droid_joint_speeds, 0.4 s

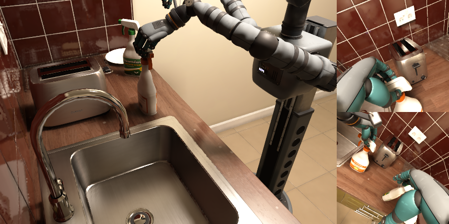R joints 11 118 39 91 -64 99 -162, 322 -344 355, 0 0 -100, 100 0 0, 96, tips 15 -12 123, 21 106 124, 4 106 125, -13 107 122, -28 104 102. L joints 117 -10 -86 54 74 -67 75, 544 -190 260, 19 -34 -92, -98 2 -21, 18, tips 17 -30 124, 21 -63 126, 4 -62 125, -13 -60 122, -28 -60 109. Torso joints 696. Camera 866 667 653, -35 -73 -59, -90 44 0

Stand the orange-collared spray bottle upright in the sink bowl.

[0.01, 0.00, 0.00, 0.01, 0.00, 0.00, 0.00, 0.00, 0.000, 0.000, 0.000, 0.000, 0.000, 0.000, 0.000, 0.000, 0.000, 0.000, 0.000, 0.000, 0.000, 0.000, 0.000, 0.12, -0.05, 0.14, -0.27, 0.10, -0.10, -0.26, 0.98, -0.005, 0.012, 0.012, -0.001, -0.004, 0.003, -0.001, -0.004, 0.003, -0.001, 0.000, 0.000, 0.002, 0.005, -0.002, 0.000]
